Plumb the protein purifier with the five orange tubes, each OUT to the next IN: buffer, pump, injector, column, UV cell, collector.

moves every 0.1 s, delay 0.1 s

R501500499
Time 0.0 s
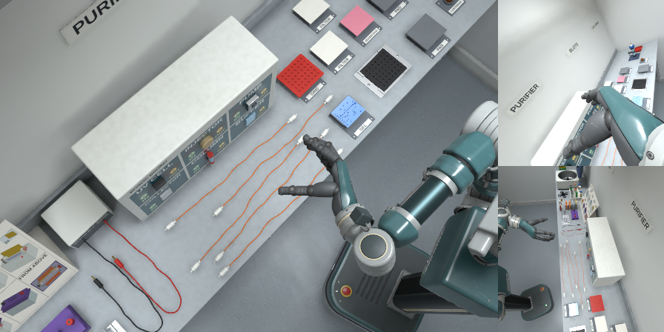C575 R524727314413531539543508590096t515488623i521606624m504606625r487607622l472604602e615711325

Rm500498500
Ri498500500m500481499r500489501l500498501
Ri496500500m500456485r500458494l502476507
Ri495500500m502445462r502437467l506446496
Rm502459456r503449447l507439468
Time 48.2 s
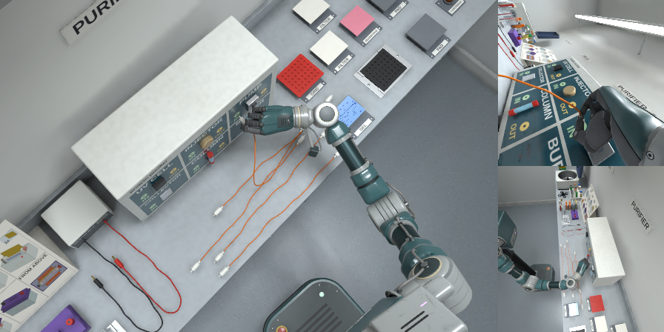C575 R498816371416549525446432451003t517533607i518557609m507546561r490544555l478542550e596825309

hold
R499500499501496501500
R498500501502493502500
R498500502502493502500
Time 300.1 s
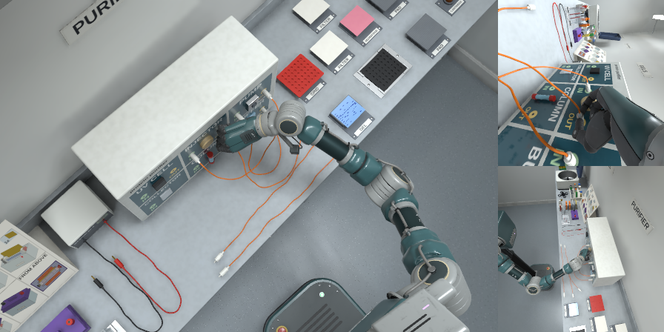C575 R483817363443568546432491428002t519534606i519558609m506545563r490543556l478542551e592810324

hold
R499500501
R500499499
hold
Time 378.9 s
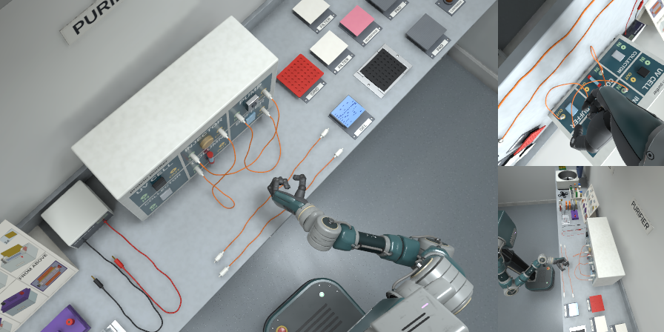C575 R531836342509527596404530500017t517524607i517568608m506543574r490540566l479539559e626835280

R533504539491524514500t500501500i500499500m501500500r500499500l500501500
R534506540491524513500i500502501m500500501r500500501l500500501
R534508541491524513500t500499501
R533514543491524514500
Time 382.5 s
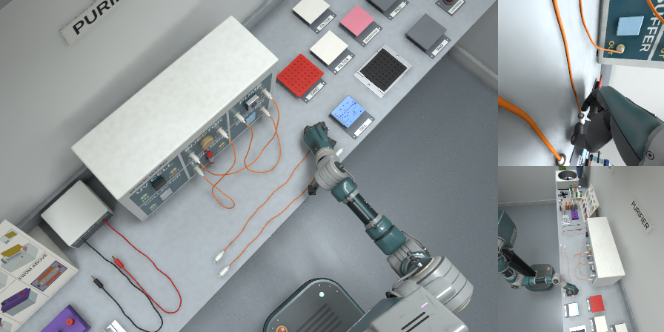C575 R561866382549565558423499564011t517528606i518565608m506543574r490540566l479539560e612838278

Rt500502500i501495500
Ri501495500
Rt500502500i500495500
Rt500503500i500495500
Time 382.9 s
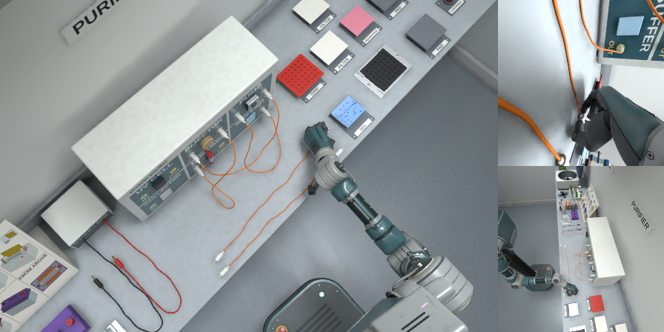C575 R561866383549565559423499564005t517532607i519559608m506543574r490540566l479539560e612838278

Rt500504500i500497500
Rt501502498i501497498m500500499r500500499l500500499
Rt501505497i501494496m500500497r500500497l500500497
Rt501508495i502491494l501500497
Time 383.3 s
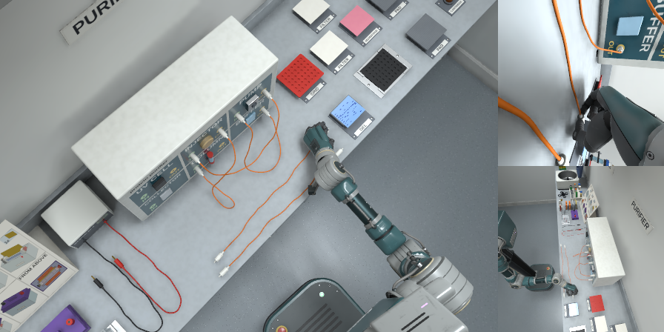C575 R561866382549565559423499564003t518533606i519558608m506543574r490540566l479539559e612838278

Rm500500497r500500497
Rt501509496i502490495m500500497r500500497l501501497
R500500499m500500497r500500497
R500499499m500500497r500500497l500500498
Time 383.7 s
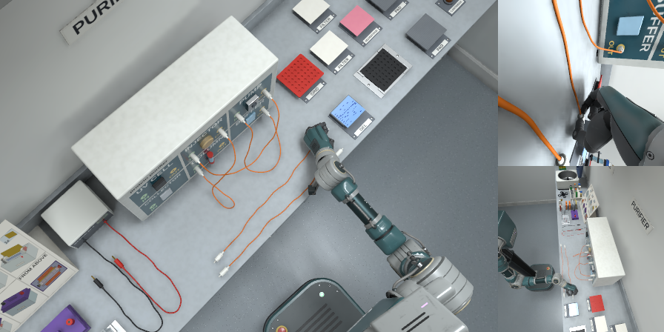C575 R561866383549565559423499564002t518533606i519558608m506543569r490540561l479540555e612838278

R500490499m500500497r500500497l500500498
R499478497501500500500t500507496i501491495m500500497l500500498
R495463493502497500500t500504498i501494497m500500497r500501497l500501498
R491453488502493499500t500503498i501495497m500500497l500501498
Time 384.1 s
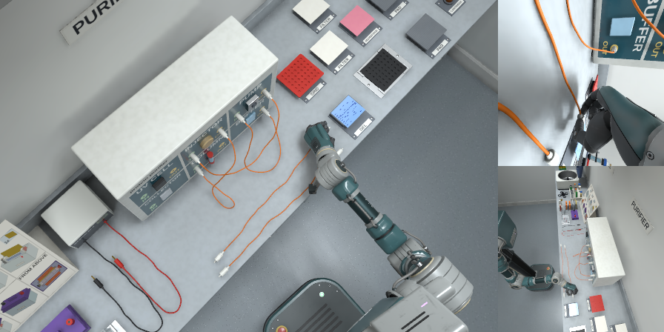C575 R560857381548564560422499563002t518533606i518558608m506543565r490540558l479540553e613838279

R487447484504486497500m500501498
R485444483506480496500t500504498i501494497r499501499l500501499
R483443482506477496500t500505497i501493496m500501499
R482444482506475496500t500506497i502492496r499502499
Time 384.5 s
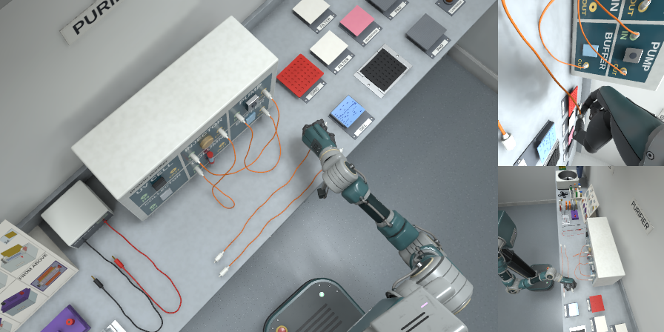C575 R554833375533557575408499540003t518533606i518558608m506544563r490542556l478541551e623834286

R480444482507474496500t500507496i502491495
R479445482507475496500t500508496i502490495
R477445482507476496500t500509496i501490494
R475446482506477496500
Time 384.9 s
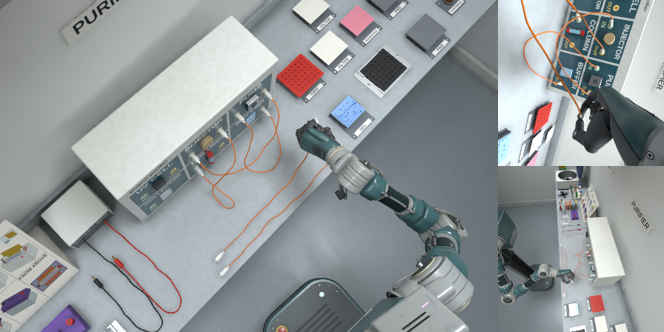C575 R545813369509548587400503509003t518534606i519558608m506545563r490543556l478542551e631826296

R474446482506477496500
R474446483506478497500e497468539
R474446483505478497500e491468537
R474446482505478497500e486467536
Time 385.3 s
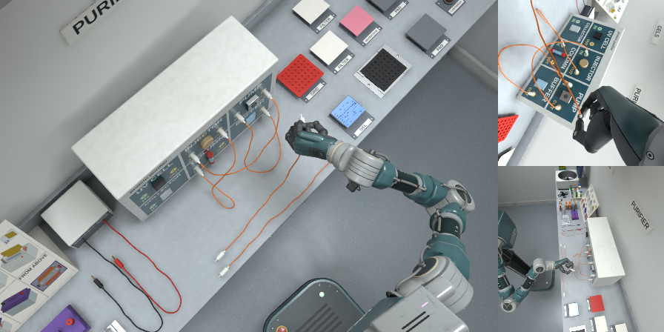C575 R532787360478539589405511472003t518533606i518558608m506545563r490543556l478542551e630809318

R473446482505479497500e479468534
R472446482505480497500e471470531
R470446482504482497500e463470529
R470448481504484498500e458471525
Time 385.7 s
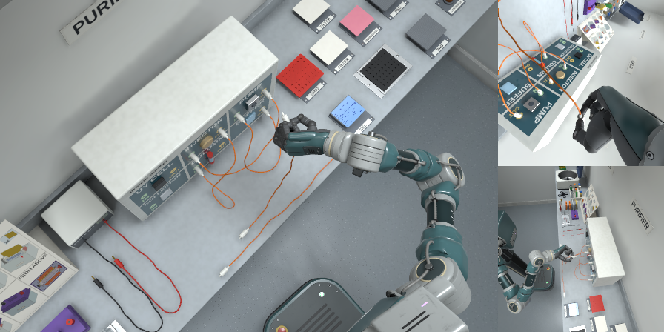C575 R519764352455535582417519447003t518533606i518558608m506545563r490543556l478542551e617796332

R471451481503486498500
R474456482503489498500
R479466486502492499500
R486476490502494500500
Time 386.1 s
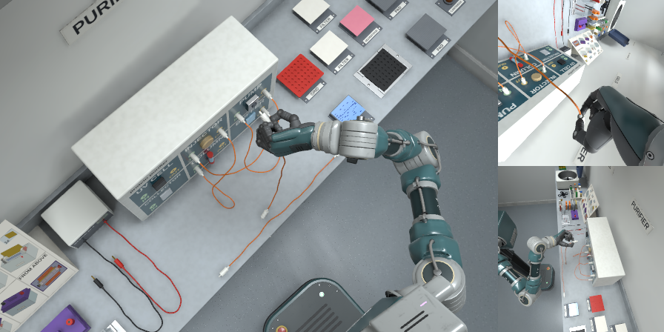C575 R509747346444533576427524436003t518533606i518558608m506545563r490543556l478542551e603786338

R492480495t500507497i502491495
R495480498t500504498i501494497
R495480498t500503498
R495480498
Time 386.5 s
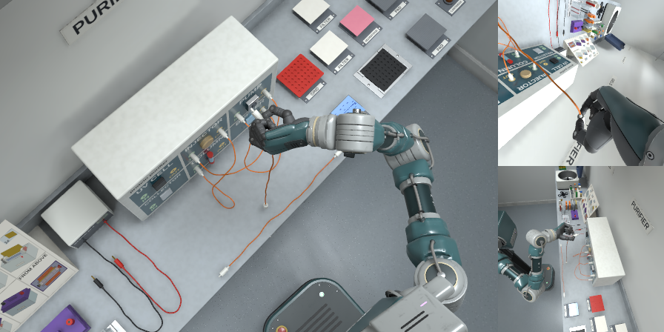C575 R505739344441532574430524433003t518533607i518558608m506545563r490543556l478542551e596779340

R496481499
R497483499m500500501
R499490499
hold
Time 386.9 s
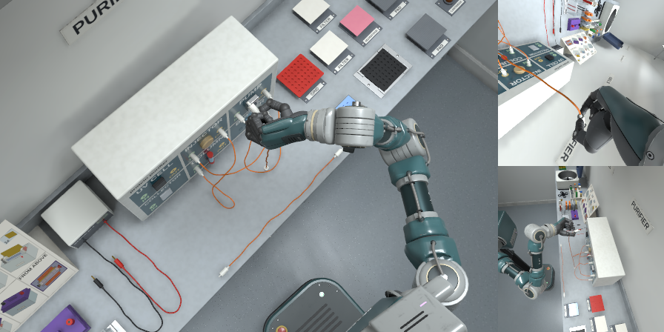C575 R504731345441532574430524433003t518533606i518558608m506545563r490543556l478542551e591773341

R500499498
hold
hold
hold
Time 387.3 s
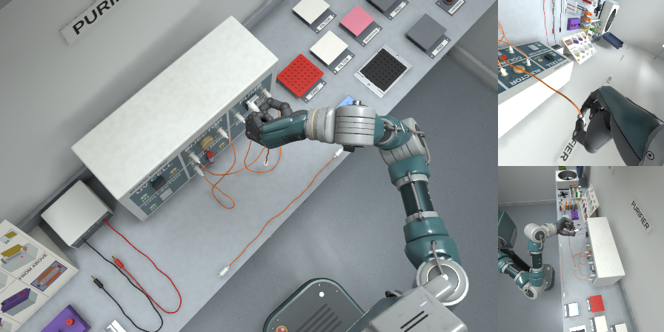C575 R504731345441532574430524433003t518533606i518558608m506545564r490543556l478542551e591773341

R500500497
hold
R500500497
hold
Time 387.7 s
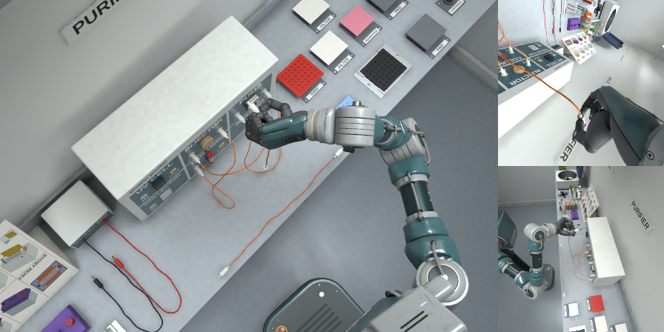C575 R504731344441532574430524433003t518533606i518558608m506545564r490543556l478542551e591773341

hold
hold
R501507491
R502515482499499500500t500506497i502491495m500500501r500500501l501500501
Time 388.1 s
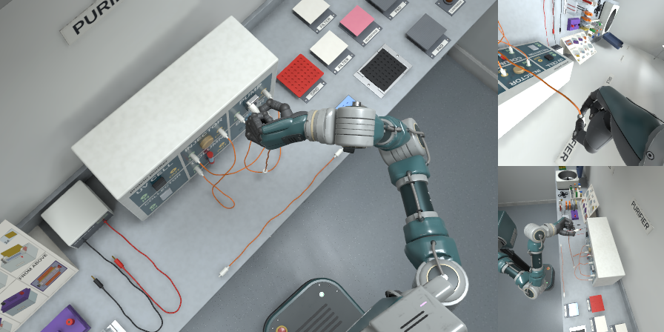C575 R504733343441532574430524433003t518533606i518558608m506545564r490543556l478542551e591774341

R496524472499495499500t500510495i502488492
R487530464500491499500t501511494i503487491m501500500
R477535459500488499500t501512494i503486491m500500499r500500499e490528491
R471537458501487499500l500500499e485529489
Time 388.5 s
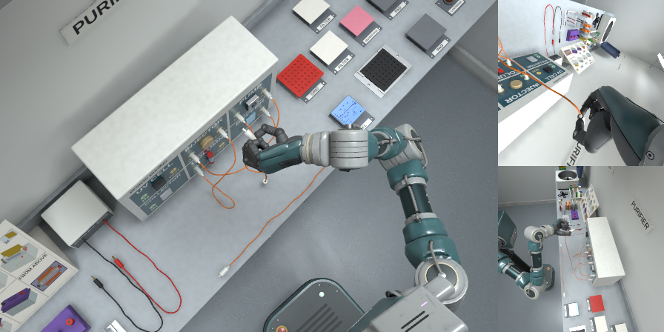C575 R500743332435533568436525427003t518533606i518558608m507545564r490543557l479542552e591779340

R468539459502490497500e481523489
R467540462503494494500e476517489
R465541465504499491500e468511488
R464543468505503489500
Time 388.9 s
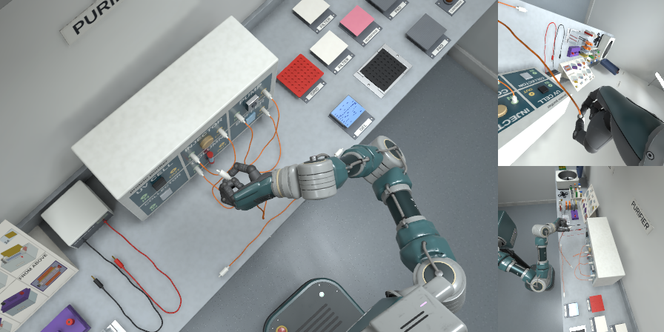C575 R486760315429535561447531421003t518533606i519557608m506545563r490543556l478542551e582789335

R463545470506506488500t501514493i503485490
R463546472507508487500t501516491i503483488
R463547475507510485500t502519489i504481486
R463549479507512484500t502521487i505479484
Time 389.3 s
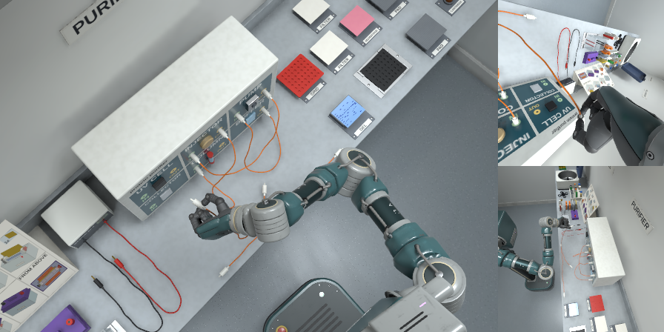C575 R470780304443541571447547430003t517533607i519557608m506545563r490543556l478542551e564791328

R463551485507513482500t502523485i505477482
R464553491506514482500t503526483i506475480
R464552499505513484500e463484474
R464549509504510488500i506475479m500501499e469471483
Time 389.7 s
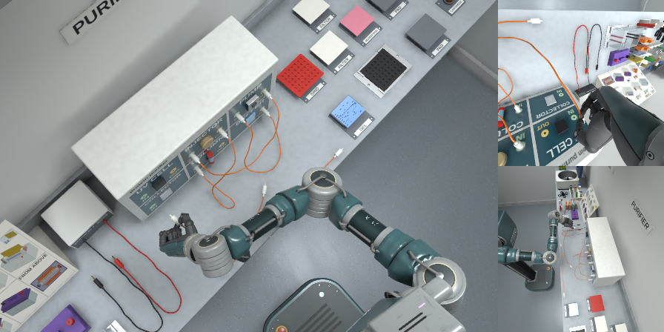C575 R453806299473545585450569447002t517534607i518558609m506545563r490543556l478542551e541787313

R466536522503506494500e477467490
R469523529500502498500e484470494
R476510528499500500500e489477496
R483502521e493487496
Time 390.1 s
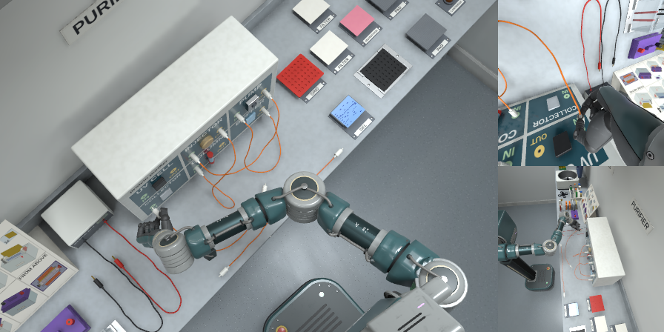C575 R439817310481544588452574453003t517534607i518558609m506546562r490543556l478542551e533775309

R491499511
Rt504524484i506476480
Rt503520488i505479484m500500499r500501499l500501499
Rt502515491i504483488m500500498r500501498
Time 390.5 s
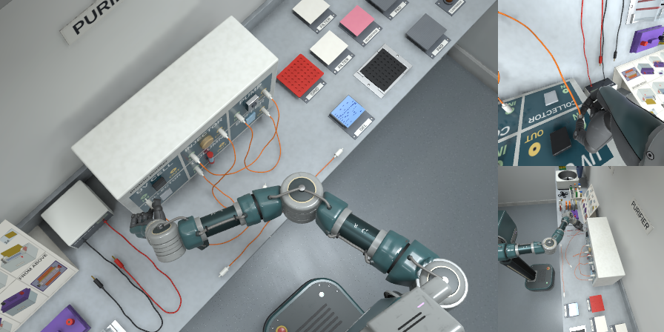C575 R437817313481545587452573452003t517534607i518557609m506546562r490543556l478542551e532774308

Rt501512494i503486491m500500499
hold
Rm500500501r500500501
hold
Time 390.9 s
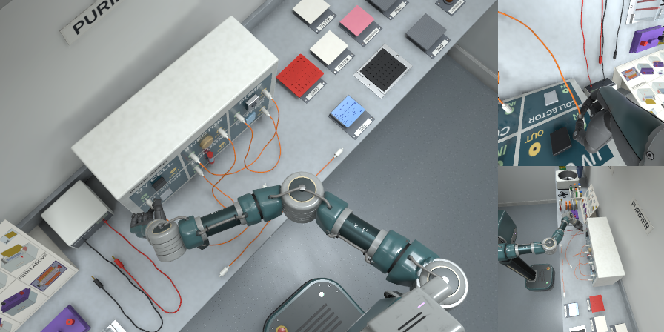C575 R437817313481545587452573452003t517533607i518557609m506546561r490543555l478543550e532774308

hold
hold
hold
R502499500
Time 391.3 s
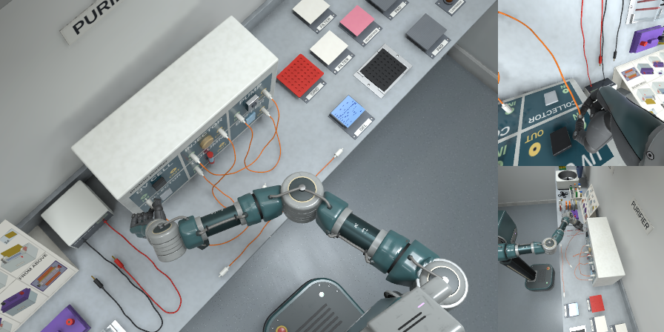C575 R437817313481545587452573452003t517533607i518557609m506546562r490543555l478543550e532774308

hold
R501499500
hold
hold
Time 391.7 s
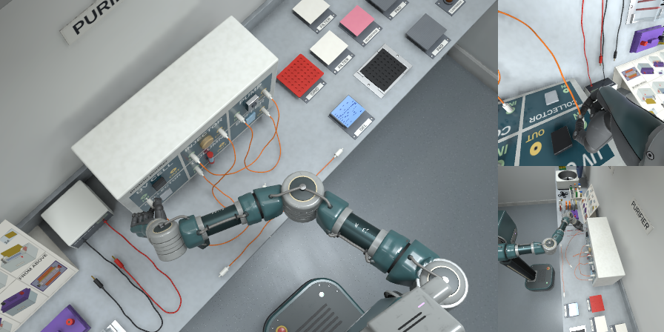C575 R437817313481545587452573452003t517533607i518557609m506546562r490543555l478543550e532774308

hold
hold
hold
hold
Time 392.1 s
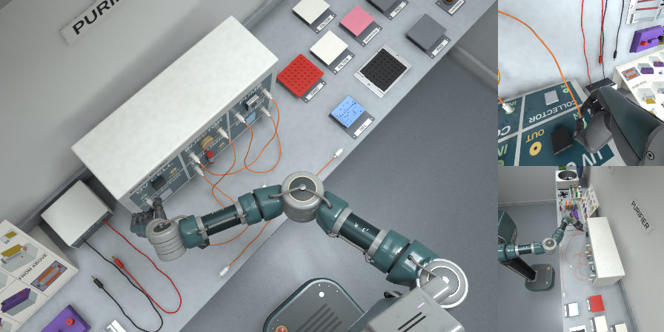C575 R437817313481545587452573452003t517533607i518557609m506546562r490543555l478543550e532774308

hold
hold
hold
hold
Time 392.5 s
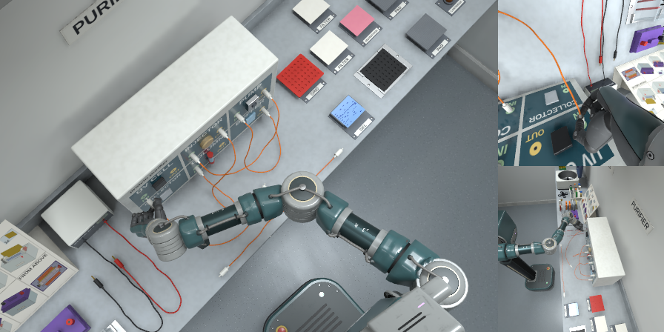C575 R437817313481545587452573452003t517533607i518557609m506546562r490543555l478543550e532774308

hold
hold
R500500500498501499500
R498500501497503497500
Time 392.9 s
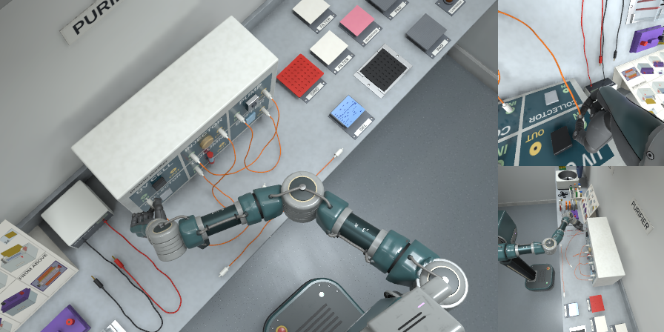C575 R437817313481546587452573451003t517533607i518557609m506546562r490543555l478543550e532774308

R497500501497502497500
R497500499498501498500
R498500501
R499499501
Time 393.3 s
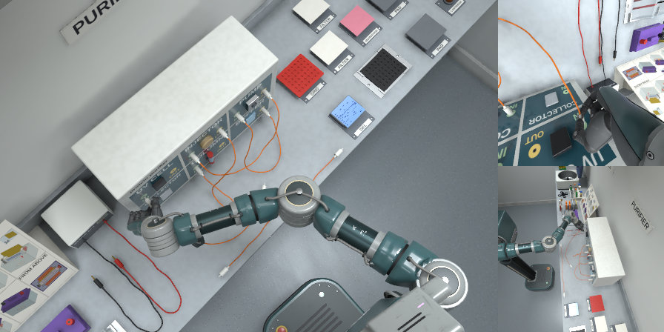C575 R436818314485549586453573450003t517533607i518557609m506546562r490543555l478543550e530773305

R499499502
R499499502
hold
R500499501t501515492i504484488l500499501
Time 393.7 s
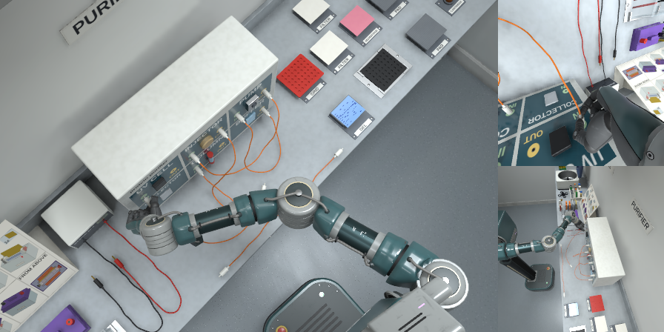C575 R435818314485549586454573450003t518533607i518557609m506546562r490543555l478543550e530773305

Rt501518490i504482486
Rt502520488i505480484
Rt502522486i505478482
Rt503525484i506476480l501500500
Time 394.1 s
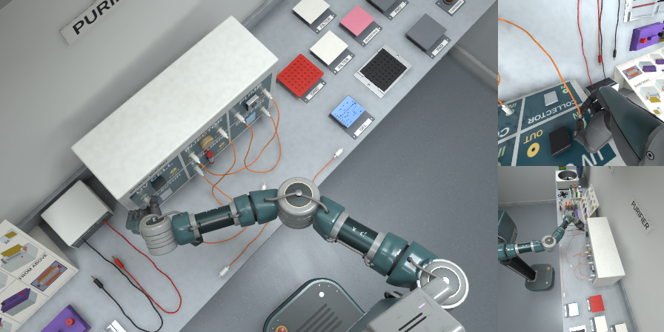C575 R435818314485549586453573450003t518533607i519557608m506546562r490543556l478542551e530773305

Rt503526483i506475479
hold
hold
R497499505
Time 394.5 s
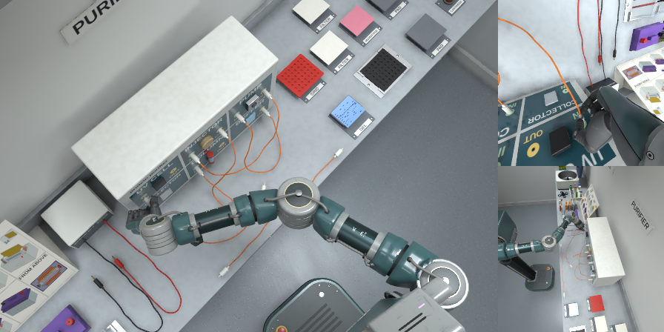C575 R435818314485549586453573450003t518534607i519557608m506546562r490543556l478542551e530773305

R495499508
R496499508
R497499507
hold
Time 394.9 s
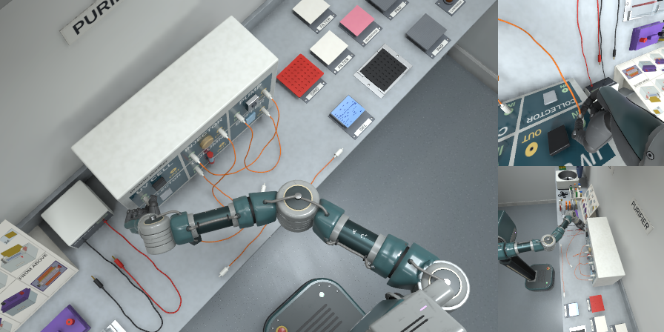C575 R434817315485549586454573450003t519533607i519557608m506546562r490543556l478542551e529772304

hold
hold
R501500504
R502500502
